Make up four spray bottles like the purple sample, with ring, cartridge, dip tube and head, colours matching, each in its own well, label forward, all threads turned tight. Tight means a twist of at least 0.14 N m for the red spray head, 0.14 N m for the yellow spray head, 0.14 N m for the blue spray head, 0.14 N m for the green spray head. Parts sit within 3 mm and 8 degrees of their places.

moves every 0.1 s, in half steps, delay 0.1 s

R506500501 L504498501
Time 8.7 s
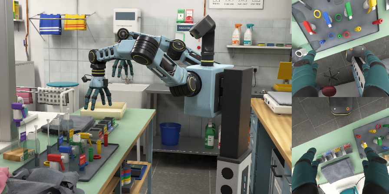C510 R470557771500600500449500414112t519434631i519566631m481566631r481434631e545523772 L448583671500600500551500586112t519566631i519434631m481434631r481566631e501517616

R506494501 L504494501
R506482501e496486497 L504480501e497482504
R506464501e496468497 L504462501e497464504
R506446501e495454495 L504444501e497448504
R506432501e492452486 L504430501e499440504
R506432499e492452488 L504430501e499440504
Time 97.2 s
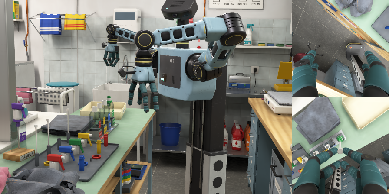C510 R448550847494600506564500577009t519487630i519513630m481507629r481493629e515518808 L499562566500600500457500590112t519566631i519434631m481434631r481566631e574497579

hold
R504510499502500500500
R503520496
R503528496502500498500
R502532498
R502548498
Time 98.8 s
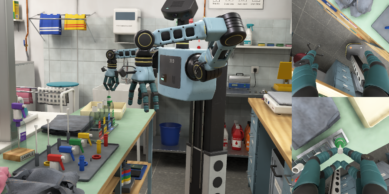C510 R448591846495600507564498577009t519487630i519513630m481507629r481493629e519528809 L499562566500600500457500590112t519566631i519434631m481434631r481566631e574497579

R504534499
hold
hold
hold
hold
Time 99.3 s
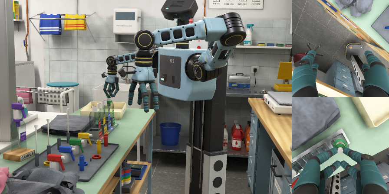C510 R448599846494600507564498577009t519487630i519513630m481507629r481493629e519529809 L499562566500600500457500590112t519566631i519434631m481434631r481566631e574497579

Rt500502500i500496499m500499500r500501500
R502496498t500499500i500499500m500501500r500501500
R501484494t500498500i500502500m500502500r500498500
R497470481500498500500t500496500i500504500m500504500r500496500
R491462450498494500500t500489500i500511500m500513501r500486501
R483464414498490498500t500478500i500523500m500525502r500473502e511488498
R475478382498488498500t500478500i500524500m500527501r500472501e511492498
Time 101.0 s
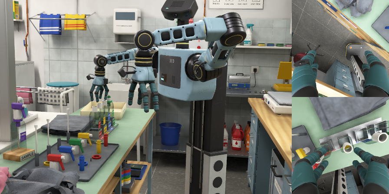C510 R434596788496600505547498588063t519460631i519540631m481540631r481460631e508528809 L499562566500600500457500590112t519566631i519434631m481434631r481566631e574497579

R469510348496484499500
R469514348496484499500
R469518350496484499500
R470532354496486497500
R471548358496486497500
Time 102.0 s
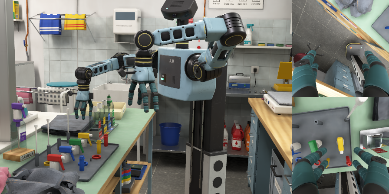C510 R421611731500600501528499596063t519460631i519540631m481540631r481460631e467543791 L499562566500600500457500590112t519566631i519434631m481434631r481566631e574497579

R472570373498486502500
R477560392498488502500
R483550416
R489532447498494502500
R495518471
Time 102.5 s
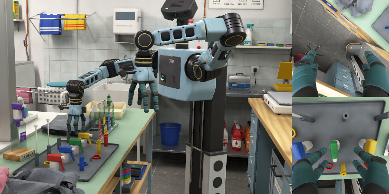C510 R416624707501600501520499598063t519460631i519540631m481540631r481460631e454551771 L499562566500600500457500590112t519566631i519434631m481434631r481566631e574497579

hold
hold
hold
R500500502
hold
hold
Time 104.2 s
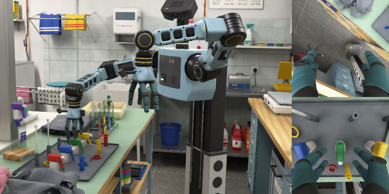C510 R415626703500600500518500598063t519461631i519540631m481540631r481460631e453553768 L499562566500600500457500590112t519566631i519434631m481434631r481566631e574497579

R502536500t500512500i500488500m500488500r500512500
R502548500t500512500i500488500m500488500r500512500
R502542500t500511500i500488500m500488500r500513500
R502530500t500511500i500488500m500488500r500513500
R502516500t500507500i500491500m500491500
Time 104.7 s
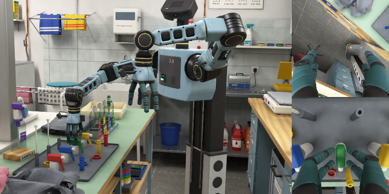C510 R415633703500600500518500598025t519480631i519522631m481522631r481479631e453555766 L499562566500600500457500590112t519566631i519434631m481434631r481566631e574497579

Rt500505498i500492497m500492497r500508497
Rt500511495i500480491m500481491r500518491
Rt500518491i500470484m500471484r500529484
Rt500519491i500470484m500471485r500529484
hold
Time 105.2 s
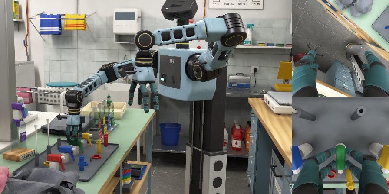C510 R415634703500600500518500598018t519484630i519518631m481517630r481483630e453556765 L499562566500600500457500590112t519566631i519434631m481434631r481566631e574497579

R502500502r500528485
R502486502
R502466502
R500432502
R503404507500504500500
R507394528502514500500
R510396555502528502500
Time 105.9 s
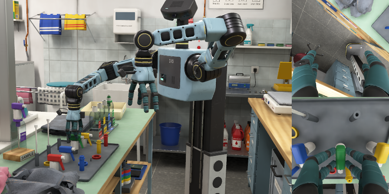C510 R415626703500600500519500598017t519484630i519518631m481517630r481483630e453553768 L499562566500600500457500590112t519566631i519434631m481434631r481566631e574497579

R515406586504544503500
R519414607506556503500
R520418622506562501500
R524422626506566501500
R524422626506566501500
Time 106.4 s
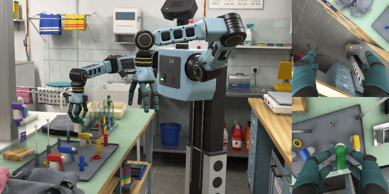C510 R417608719498600502546499589017t519484630i519518631m481517630r481483630e459545782 L499562566500600500457500590112t519566631i519434631m481434631r481566631e574497579

R524422626508566501500
R522422626508566499500
R521424628508568499500
R523430630508570499500
R524438635509570498500
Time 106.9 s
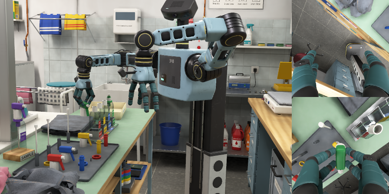C510 R421592743498600507580497560017t519484630i519518631m481517630r481483630e474537797 L499562566500600500457500590112t519566631i519434631m481434631r481566631e574497579

R525454639509572498500
R525468643509576498500
R524480645509578498500
R524484647509578496500e559490523
R526486649507578495500e552494518
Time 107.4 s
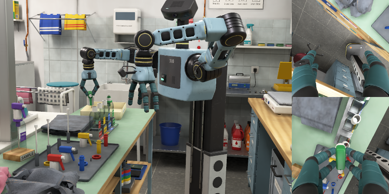C510 R425584771504599511599495515017t519484630i519518631m481517630r481483630e488533805 L499562566500600500457500590112t519566631i519434631m481434631r481566631e574497579

R526486649507578495500e546500515
R526488649507578495500e539498511
R527488649507578493500
R527488649507578493500
R528488647505576493500
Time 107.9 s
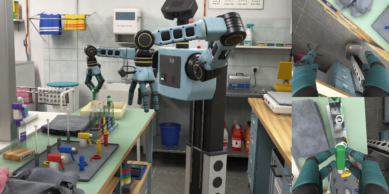C510 R430581800513599510592492462017t519484630i519518631m481517630r481483630e498532808 L499562566500600500457500590112t519566631i519434631m481434631r481566631e574497579

R526488649505576493500
R526486649505576493500
R526486647505576493500
R525486641503574492500
R523490620503562492500
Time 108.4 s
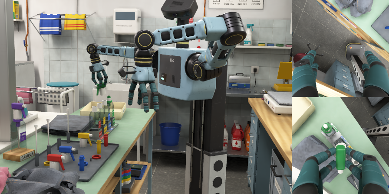C510 R434579829522597503561488421017t519484630i519518631m481517630r481483630e496531807 L499562566500600500457500590112t519566631i519434631m481434631r481566631e574497579

R520492591503548494500
R516496556503532496500
R511498530
R508498514502508498500
hold
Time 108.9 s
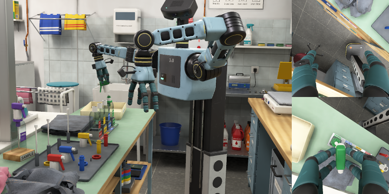C510 R437578846525597495532487406017t519484630i519518631m481517630r481483630e485532803 L498562567500600500457500590112t519566631i519434631m481434631r481566631e574497579

hold
hold
hold
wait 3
R505498497
hold
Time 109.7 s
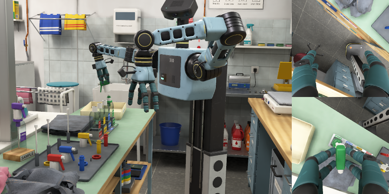C510 R438578847526597496531487406017t519484630i519518631m481517630r481483630e484533803 L499562566500600500457500590112t519566631i519434631m481434631r481566631e574497579

hold
hold
hold
R506498511
R511504520498500500500
R512520523
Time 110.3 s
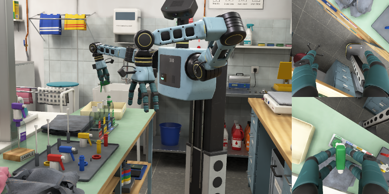C510 R438578848526597495531487406017t519484630i519518631m481517630r481483630e484532803 L499562566500600500457500590112t519566631i519434631m481434631r481566631e574497579

R511534518
R508542514
R505542507500500500500
R504534503
R504524501500502500500
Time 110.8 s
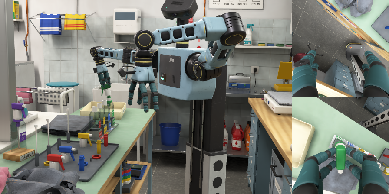C510 R439585851526596494531486406017t519484630i519518631m481517630r481483630e480534801 L499562567500600500457500590112t519566631i519434631m481434631r481566631e574497579

R509512498504514501500
R514504499509530506500
R523500498513544517500e594478542
R531500496515552527500
R534504492514560537500
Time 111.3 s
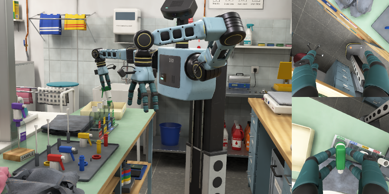C510 R440587851521598496516492402017t519484630i519518631m481517630r481483630e486533804 L498562566500600500457500590112t519566631i519434631m481434631r481566631e574497579

R534506490509562538500
R524510490504546531500
R513512494501528518500
R502514498
R500508500
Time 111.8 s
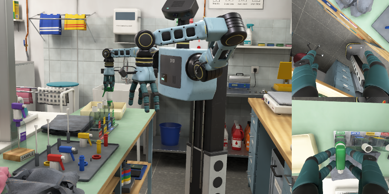C510 R445589850500600499486499401017t519484630i519518630m481517630r481483630e508529809 L499562566500600500457500590112t519566631i519434631m481434631r481566631e574497579

hold
R504500499
hold
hold
hold
R502500500500544500500
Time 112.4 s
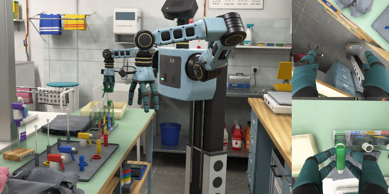C510 R445589850500600498485498401017t519484630i519518630m481517630r481484630e509529809 L499562566500600500457500590112t519566631i519434631m481434631r481566631e574497579

R502500500500590500500e502502500
R502500500500626500500
R502502500500640500500
R502502500500632500500
R502500498500616500500t499517492r500527486
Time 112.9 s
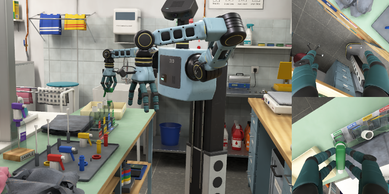C510 R444589850499600499435499424017t519484630i519518630m481517630r481484630e509529809 L499562566500600500457500590112t519566631i519434631m481434631r481566631e574497579

R502500500500580500500
hold
hold
hold
hold
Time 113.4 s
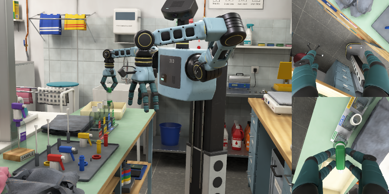C510 R444590850499600499405499468017t518484630i519517630m481517630r481484630e509527809 L499562566500600500457500590112t519566631i519434631m481434631r481566631e574497579

hold
Rt500513495i500477489m500478490r500521491
R502496498t500505498i500492497m500492497r500507497
R503484494500498500500t500499500i500501500m500501500r500499500e506502501
R503470486500494500500t500497500i500503500m500503500r500497500e512500500
R500456455500480500500t500495500i500505500m500505500r500495500
R498450420500462500500t500482501i500518500m500518500r500481500
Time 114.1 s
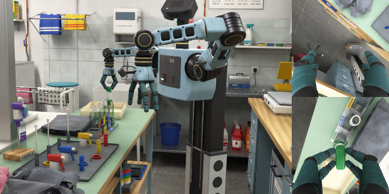C510 R444587849499600499406499467023t518481630i519520631m481520630r481481631e510527809 L498562567500600500457500590112t519566631i519434631m481434631r481566631e574497579

R497462386500446500500t500481501i500519500m500519500r500480500
R494482365500436500500i500515500m500515500r500485500
R494504355498430500500t500494500m500507500e529498499
R493520350498428500500e520504500
R493528350498426500500e506508501
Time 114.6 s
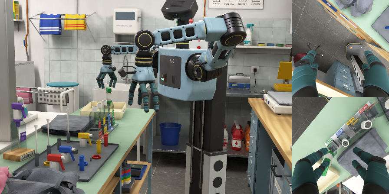C510 R443583826499600500425499434060t518462631i519538631m481538631r481462631e517524809 L499562566500600500457500590112t519566631i519434631m481434631r481566631e573497579

R493530350498426500500e498508502
R493532348498426500500
R493532348498426500500
R493532348496426499500
R493532348496428499500
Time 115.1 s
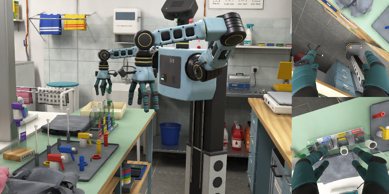C510 R440589797499600500466500406060t518462631i519538631m481538631r481462631e517525809 L499562566500600500457500590112t519566631i519434631m481434631r481566631e573497579

R493532348498428500500e433518498
R495534349498428500500e425522496
R495534351498426500500e410528490
R495532351498426500500
R493534352498428500500
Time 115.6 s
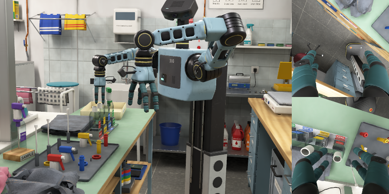C510 R438595767500600500515500401060t518462631i519538631m481538631r481462631e504528809 L499562566500600500457500590112t519566631i519434631m481434631r481566631e574497579

R493536352498428500500
R495540353498428500500
R495540353498428502500
R494542355498430502500
R494542355498430502500
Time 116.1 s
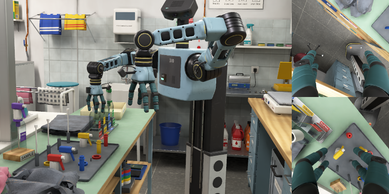C510 R436603738501600500560500420060t518462631i519539631m481538631r481462631e481536802 L499562566500600500457500590112t519566631i519434631m481434631r481566631e574497579

R494542355500430502500
R494542355500430502500
R494544355498430502500
R494544355498430502500e423542378
R492542354498430502500
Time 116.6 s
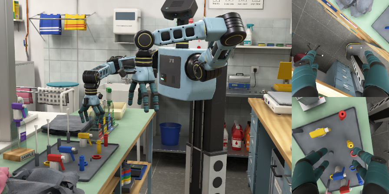C510 R435612709501600500590499457060t518462631i519539631m481538631r481462631e460547783 L499562566500600500457500590112t519566631i519434631m481434631r481566631e574497579

R492542356500430502500
R492542356500428502500
R492542356500430502500
R493546358498430502500
R492554366497434504500
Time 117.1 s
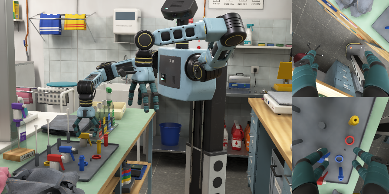C510 R433621680501600501600499504060t518462631i519539631m481538631r481462631e449554756 L499562566500600500457500590112t519566631i519434631m481434631r481566631e574497579

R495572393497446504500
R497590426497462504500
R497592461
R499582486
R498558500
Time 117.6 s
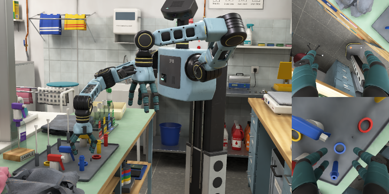C510 R432636662501600501594499534060t518462631i519539631m481538631r481462631e450560734 L499562566500600500457500590112t519566631i519434631m481434631r481566631e574497579

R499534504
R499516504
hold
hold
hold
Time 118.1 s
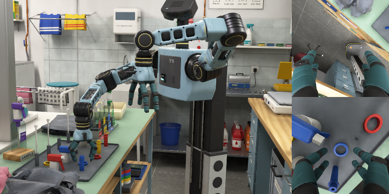C510 R432642661500600500594500535060t518462631i519539631m481538631r481462631e452564732 L499562566500600500457500590112t519566631i519434631m481434631r481566631e574497579

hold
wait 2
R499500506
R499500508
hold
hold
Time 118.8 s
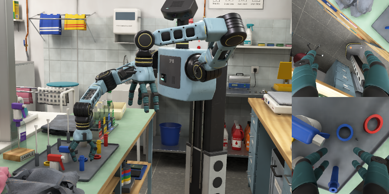C510 R431642662500600500594500534060t518462631i519539631m481538631r481462631e452564732 L499562566500600500457500590112t519566631i519434631m481434631r481566631e574497579

hold
hold
R500498512500474500500t500505500i500495500m500495500r500505500
R498498520500448500500
R497498528500424500500t500505500i500495500m500495500r500505500
